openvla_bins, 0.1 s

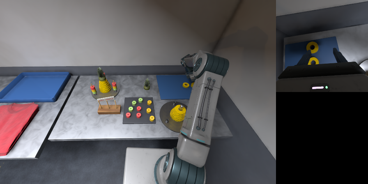R 463 -81 883, 56 59 58, -7 74 -67, 76. Base. Camera 715, 0 -67 -75

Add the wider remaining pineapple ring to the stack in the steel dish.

136 126 140 128 126 127 176 128 128 128
